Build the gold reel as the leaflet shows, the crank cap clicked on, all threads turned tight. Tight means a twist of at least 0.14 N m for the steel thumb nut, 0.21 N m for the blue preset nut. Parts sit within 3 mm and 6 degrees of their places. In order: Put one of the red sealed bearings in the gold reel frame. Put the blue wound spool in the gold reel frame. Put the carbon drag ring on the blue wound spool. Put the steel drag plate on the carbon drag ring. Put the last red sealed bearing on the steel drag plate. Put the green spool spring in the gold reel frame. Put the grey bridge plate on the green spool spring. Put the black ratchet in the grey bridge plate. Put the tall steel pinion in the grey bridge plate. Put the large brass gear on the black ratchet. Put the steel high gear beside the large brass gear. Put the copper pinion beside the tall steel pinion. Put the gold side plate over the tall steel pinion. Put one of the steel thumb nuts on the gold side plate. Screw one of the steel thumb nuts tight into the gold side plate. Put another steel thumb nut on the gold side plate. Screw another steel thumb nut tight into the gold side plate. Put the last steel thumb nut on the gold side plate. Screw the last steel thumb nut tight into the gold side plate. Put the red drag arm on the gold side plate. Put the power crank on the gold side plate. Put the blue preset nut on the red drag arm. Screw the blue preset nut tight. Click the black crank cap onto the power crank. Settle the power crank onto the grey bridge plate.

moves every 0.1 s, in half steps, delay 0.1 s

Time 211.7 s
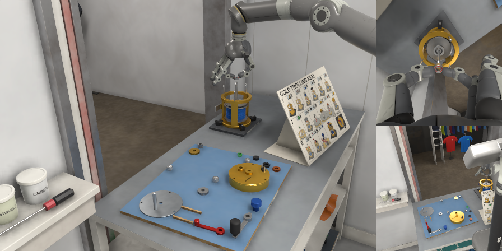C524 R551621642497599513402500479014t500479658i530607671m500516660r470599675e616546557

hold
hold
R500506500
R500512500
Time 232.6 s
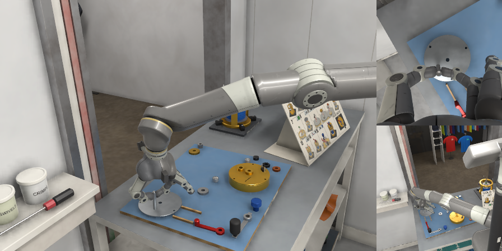C524 R470663484488597521586500551005t500483657i530611668m500512659r470612667e574573469

R500472500i500494504m500482490r500492505
R500470500i500494503r500492505
R502474499i500495503r500492504
Rr500493503
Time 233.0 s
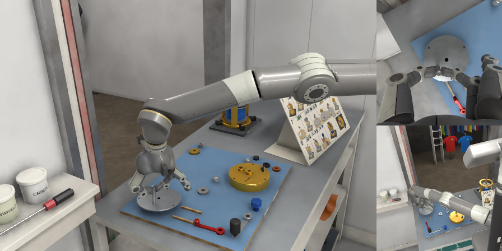C524 R470658484487597521586500551005t500483657i530603673m500512660r470602673e575569468

R501494502i500496502r500495502
R501498502i500498501r500497502
hold
R503498501i500498500
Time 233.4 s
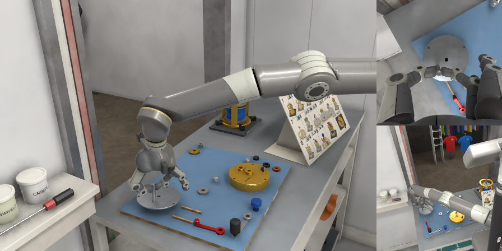C524 R470657484488597521586500551005t500483657i530599675m500512660r470596676e575568468

R506496506500498500500
R510492513500496500500i500498501
R519486524502494499500i500497501m500482489
R529480537502490499500
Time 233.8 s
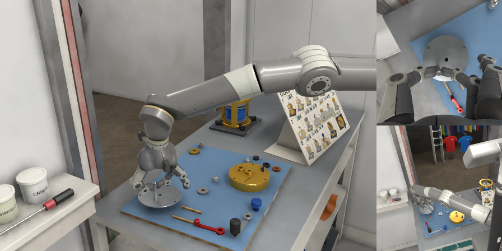C524 R471656486487597521585500553005t500483657i530597675m500512660r470595677e575564467

R540474548502486499500
R548468558502484499500e525408518
R554464563502482499500e528408528
R556464567502480499500e531416528
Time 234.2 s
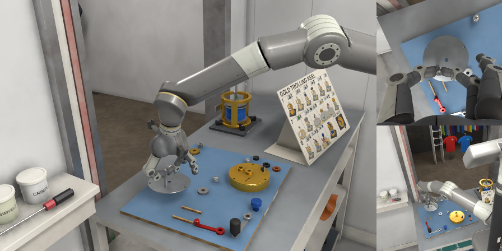C524 R480650497485597520579499562005t500483657i530594676m500512660r470595677e579547469

R559464568502480499500e533422532
R558464570501480497500e534430538
R555464570501480497500
R555464570502480499500
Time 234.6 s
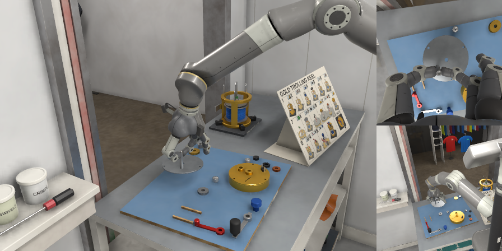C524 R492643513482597518568498574005t500483657i530594676m500512660r470595677e587529476

R555464570502480499500
R554466572502480499500
R554466575502480499500
R553466573502480499500
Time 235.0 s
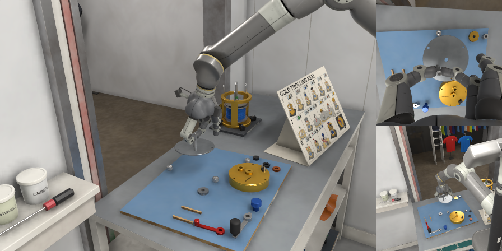C524 R504636529479596517555497583005t500483657i530594676m500512660r470595677e595517486

R553466573502480499500
R553468573500480500500
R551470574500480500500
R550470577502480499500
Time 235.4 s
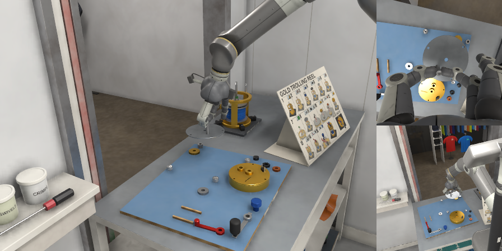C524 R515629545477596514541497591005t500483657i530594676m500512660r470595677e604508498

R549470578502480499500
R547470579500480500500
R547470579500478500500
R547472579502478499500
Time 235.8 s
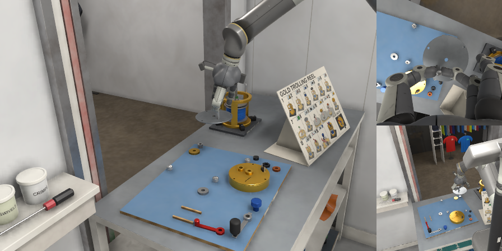C524 R525622563475596511526496596005t500483657i530594676m500512660r470595677e613504509

R545472580502480499500
R542474582501480502500
R543476584501478502500
R540476583501478502500
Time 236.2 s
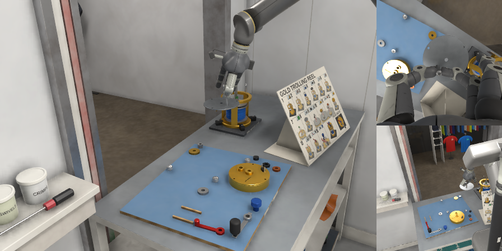C524 R535617581473596507510495599005t500483657i530594676m500512660r470595677e620503519

R537476583501478502500
R538478584503480501500
R539480586503480501500
R538478587501478502500
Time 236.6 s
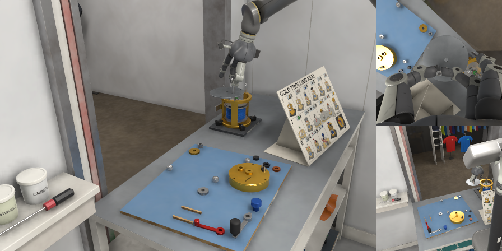C524 R543612599472596504493494600005t500483657i530594676m500512660r470595677e625506530

R535480586500478500500
R536480588501478502500
R537480585501478502500
R537478585501480502500
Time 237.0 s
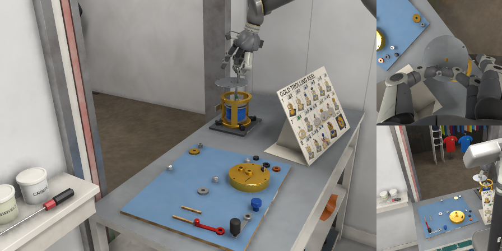C524 R550607619471596499476494597005t500483657i530594676m500512660r470595677e629513543

R535480582501480502500
R531488572501482502500
R522506552503488501500
R512522532503492501500t500509496m500481488
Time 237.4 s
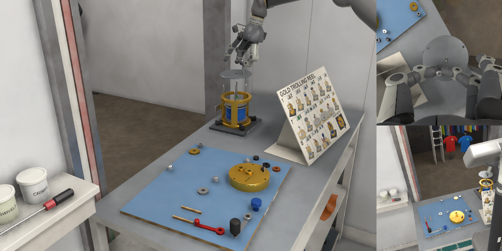C524 R557604636470595495462493592005t500483657i530594676m500512660r470595677e630526555

R504524514
R501516506
R500508500
R499504498
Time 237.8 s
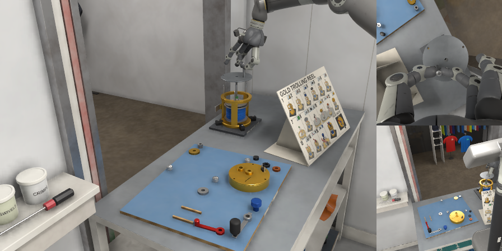C524 R558609639471595495460493591005t500483657i530594676m500512660r470595677e630532558

R499502498
R500504500
R500504500
hold
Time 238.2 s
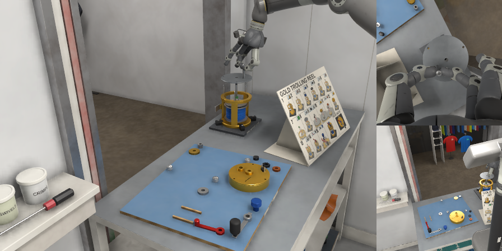C524 R558610639470595495460493591005t500483657i530594676m500512660r470595677e630532558

R502500499
hold
R500498500
hold
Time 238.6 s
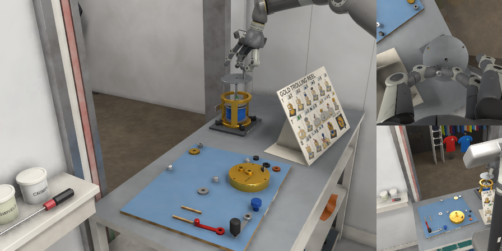C524 R558611639470595495460493592005t500483657i530594676m500512660r470595677e630532558

hold
R501500497498502501500
R501500497499506503500
R501500497501508502500
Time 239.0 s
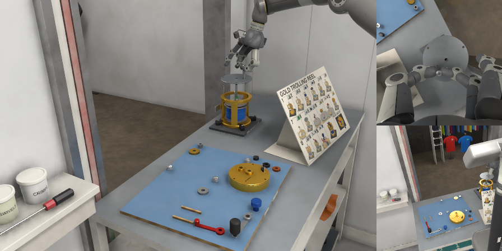C524 R558611638470595495461493592005t500483657i530594676m500512660r470595677e630532559

R499498498500508500500
R499500498498508501500
R499502498499508503500
R502504499499506503500
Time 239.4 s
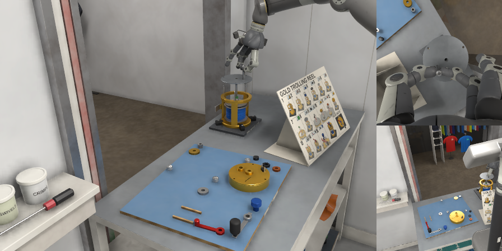C524 R558611638469595496467493594005t500483657i530594676m500512660r470595677e630530558

R501508497500504500500
R500514500500502500500
R500518500
R502520499
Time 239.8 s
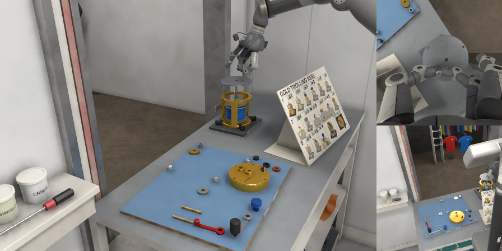C524 R558614638468595496470494595005t500483657i530594676m500512660r470595677e631529557

R500520500
R500520500
R500520500
R502520499
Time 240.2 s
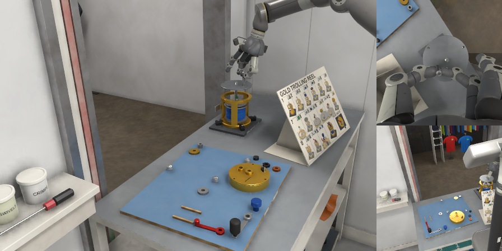C524 R558619638468595496470494595005t500483657i530594676m500512660r470595677e630531558

R502526499
R502538499e506512510
R502544499
R502536499
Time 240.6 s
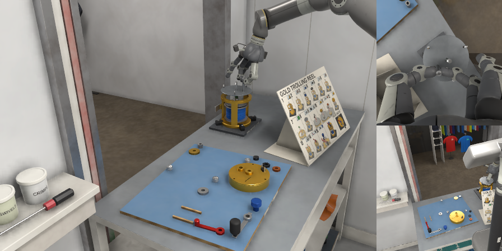C524 R558626638468595496470494595005t500483657i530594676m500512660r470595677e631533560

R500522500
R500508500
hold
hold
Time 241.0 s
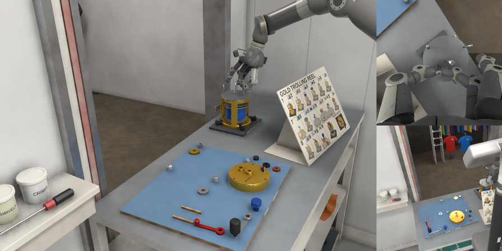C524 R558631638468595497470493595005t500483657i530594676m500512660r470595677e631535561

R502500499t500507497m500486491
Rt500502499m500496498
Rt500499500m500501500
Rt500497500m500502500
Rt500496500m500502500
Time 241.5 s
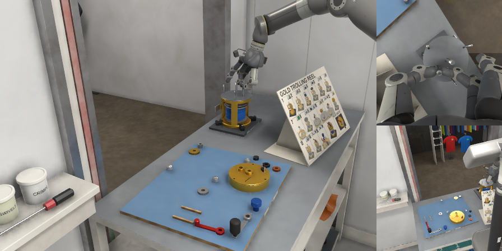C524 R558631638468595497470493595009t500482657i530594676m500514661r470595677e631535561

Rt500495500i500502499m500504499r500502499
Rt500488500i500515492m500514499r500515491
Rt500490500i500520489r500521488
Rt500493501i500517490m500509500r500522486
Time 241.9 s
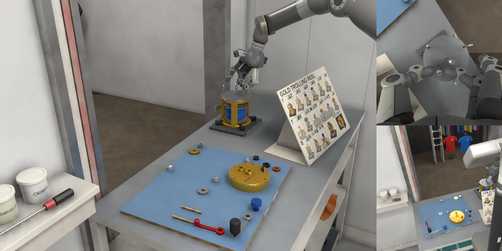C524 R558631638468595497470493595025t500474657i530603672m500523660r470603672e631535561

Ri500514491r500515489
Ri500511491
Ri500508494r500505496
R500496500i500504496r500504496
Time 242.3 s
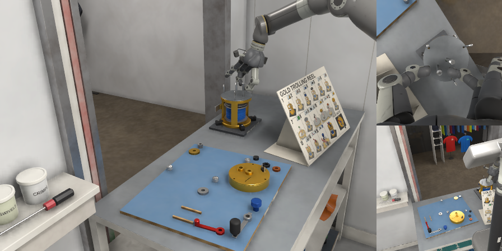C524 R558631638468595497470493595036t500469658i530621661m500528660r470621660e631535561

R500486500
R499470498i500502498
R498444497
R496426486501502497500
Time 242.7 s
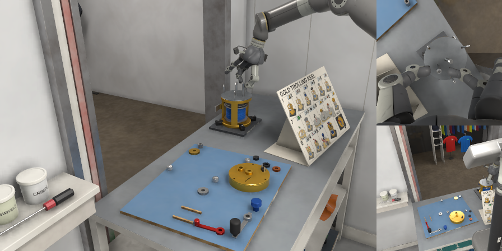C524 R558626638468595497470493595036t500469658i530624657m500528660r470624657e631533560

R486428453500504493500
R473446419499506487500
R462480397501508483500
R462510388500508481500
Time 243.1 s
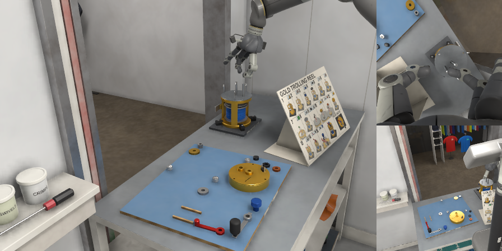C524 R554612625474597498473494596036t500469658i530625657m500529660r470625657e629522551

R468526387499508482500
R475532387500506484500
R485540388500506484500
R496548391498506485500
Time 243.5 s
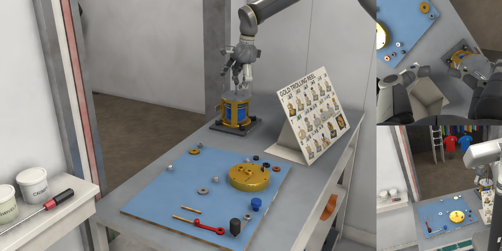C524 R549619600486599500479497598036t500469658i530625657m500529660r470625657e622512536

R509556397500504488500
R518562401499502491500
R527566405498502492500
R533570411499502494500
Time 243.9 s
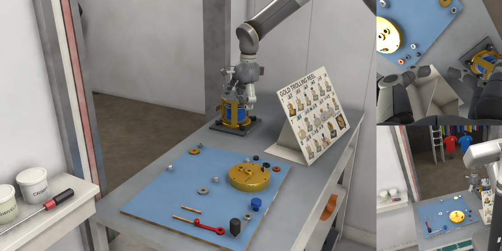C524 R552632577494600500482499598036t500469658i530625657m500529660r470625657e619507526

R538572415500502496500
R541572415500502496500
R541572415500502496500
R536572420500502496500
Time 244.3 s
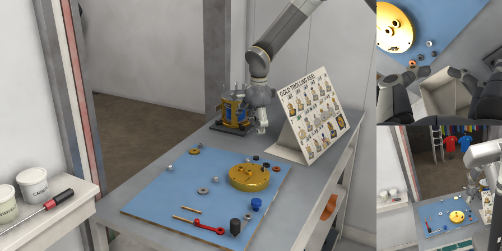C524 R561648559498600501483499599036t500469658i530625657m500529660r470625657e617506520

R530568433
R522560447499500498500
R514544464
R507526480
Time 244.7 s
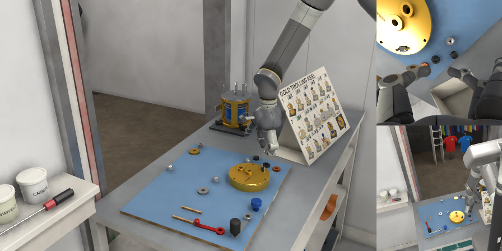C524 R567662545500600501484499599036t500469658i530625657m500529660r470625657e611508517

R502512492
hold
hold
hold
R500494500496506500500
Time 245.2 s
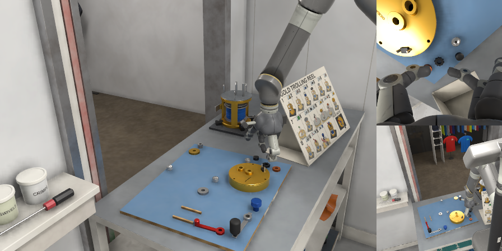C524 R567664543500600500484500599036t500469658i530625657m500529660r470625657e610510516

R501490502493510500500
R499496503493508500500
R500506500493506500500
R500508500
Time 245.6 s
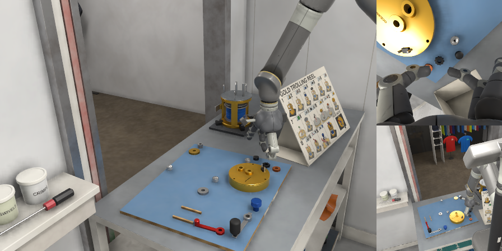C524 R568663543500600496489504599036t500469658i530625657m500529660r470625657e611510519

hold
hold
R500512500
R500524500
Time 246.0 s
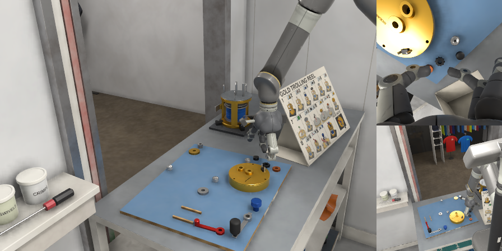C524 R567664543500600495490505599036t500469658i530625657m500529660r470625657e611511520

R500534500
R500538500
R502534499
R500524500
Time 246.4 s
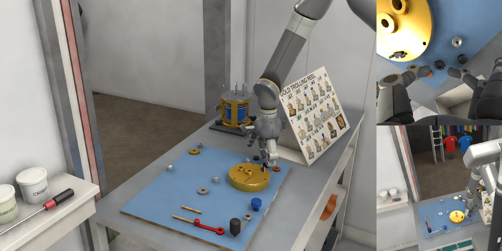C524 R568671543501600495490505599036t500469658i530625657m500529660r470625657e607515522

hold
R500502500
hold
hold
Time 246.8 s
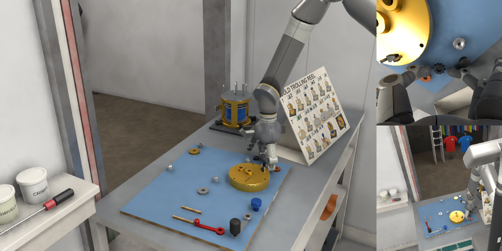C524 R568674543500600495490505599036t500469658i530625657m500529660r470625657e606517523

Rt500505499m500496500
Rm500495500
Rt500505500
Rt500503500m500495500
Rt500502500m500495500
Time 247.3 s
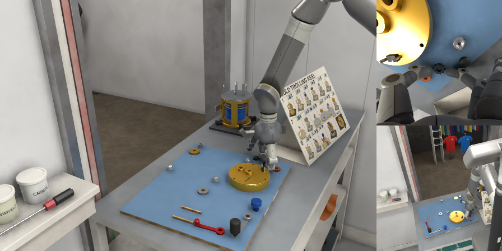C524 R568674543500600495490505599027t500474658i530625657m500524660r470625657e606517523

Rt500503500m500495500
Rt500503500m500495500
Rt500499500m500500501
Rt500501499i500498501m500497499r500498502
Rt500503498i500493506m500494497r500494505
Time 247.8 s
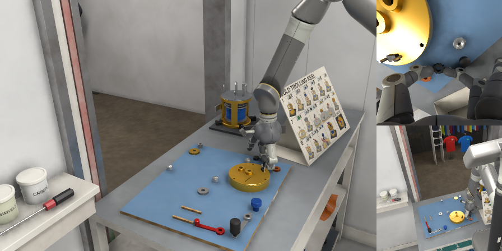C524 R568674543500600495490505599021t500475658i530624657m500520660r470625657e606517523

R500500500t500502498i500493506m500496497r500493506
R500494500t500504498i500492506m500494498r500492506e506496503
R500486500t500505498i500492506m500494498r500492506e510490501
R501478502500502500500i500492506r500492506
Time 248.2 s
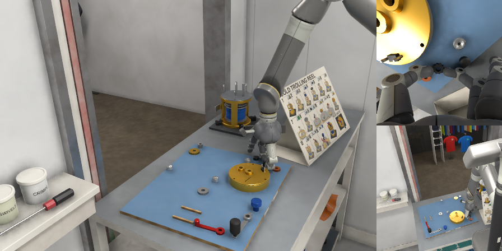C524 R567673543500600495490505599020t500475658i530615664m500519660r470616663e606517524

R501472502i500492505m500493497r500492505
R500472500t500505498i500492505r500492505
R500478500i500492505r500492505
R500488500i500492505r500492505
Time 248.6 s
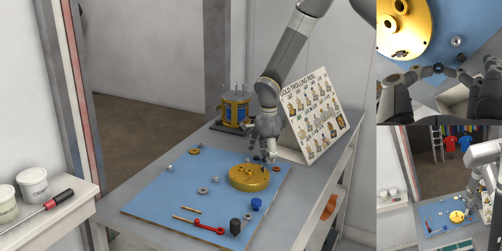C524 R567668544500600495491505599020t500475658i530606671m500519660r470607670e609513522

Ri500492504r500492504
hold
Rr500495502
R499498503i500497501r500496502
R495494512500506500500
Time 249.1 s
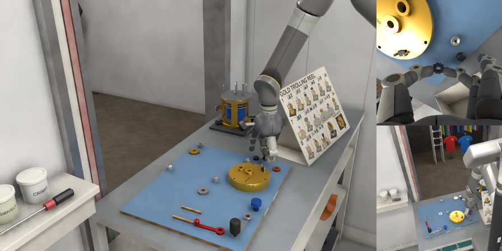C524 R568667544500600495491505599020t500476658i530597675m500519660r470597675e610512522

R491488524500516500500
R482476548502532499500
R473466572502548499500
R465456590503558501500
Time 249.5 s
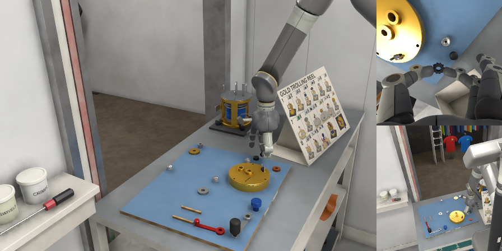C524 R565664549500600495504505600020t500476658i530595676m500519660r470594676e610512522

R465450602503562501500
R470446606502562499500
R475444608503558498500
R483442608503552498500
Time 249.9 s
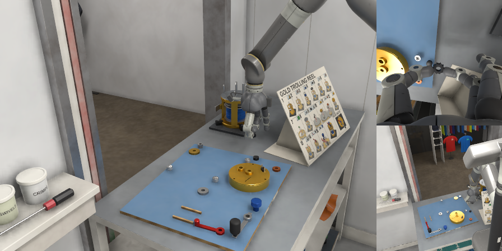C524 R558653571499600497549504587020t500476658i530595676m500519660r470594677e608515523

R490440608502548499500
R498438610502542499500
R506436608502536499500
R511436605502530499500
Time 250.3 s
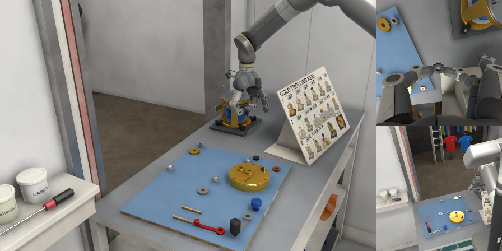C524 R555640595499600499578501563020t500476658i530595676m500519660r470594677e606520528

R516436605503526501500
R518436605503526501500
R521438602502524499500
R515456589500520500500
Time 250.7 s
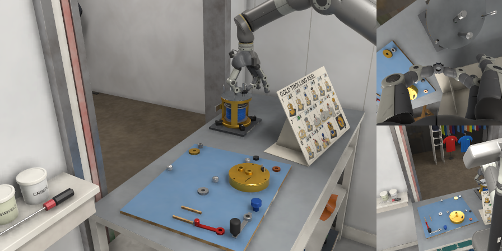C524 R557625618500600500590500544020t500476658i530595676m500519660r470594677e608528538

R510476576500514500500
R505494560500508500500
R500510539
R500514519
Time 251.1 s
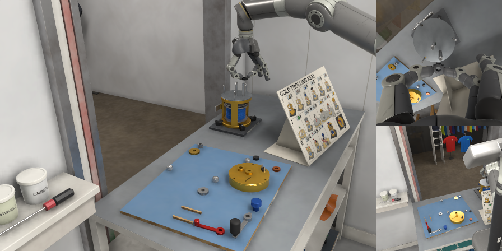C524 R560619635500600499594500534020t500476658i530595676m500519660r470594677e610543551

R499506505
hold
hold
hold
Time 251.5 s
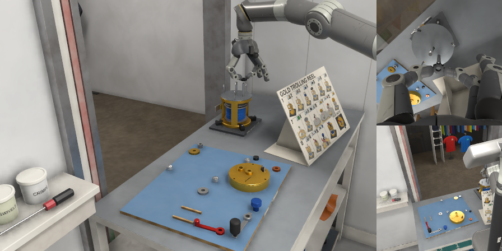C524 R559620638500600500594500534020t500476658i530595676m500519660r470594677e611548554

R498508501
R499514503
R501520502
R500522500
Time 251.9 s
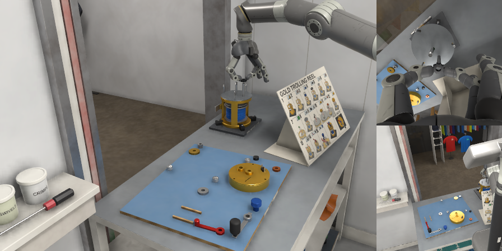C524 R559622638500600500594500534020t500476658i530595676m500519660r470594677e611548554

R499534498
R500546500
R500554500
R500552500
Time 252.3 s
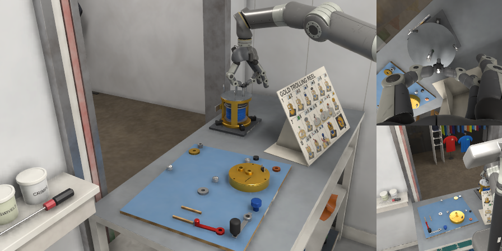C524 R559630638500600500594500534020t500476658i530595676m500519660r470594677e610550554

R500540500
R500526500
R500510500
R500502500
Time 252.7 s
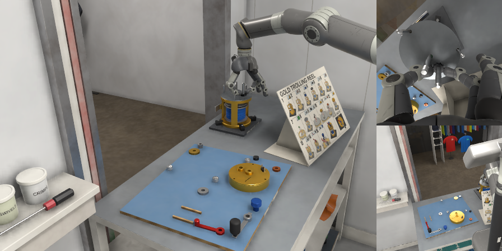C524 R559639638500600499594500534020t500476658i530595676m500519660r470594677e609553555

hold
hold
Rt500503499m500496499
Rt500500501m500499500
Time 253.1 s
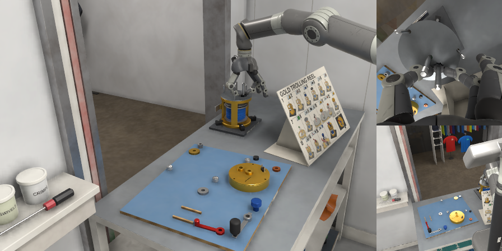C524 R559639638500600500594500534020t500476658i530595676m500519660r470594677e609553555

Rt500498500m500502500
Rt500497500m500503500
Rt500495500i500504498m500506500r500504498
Rt500498500i500515492r500516491
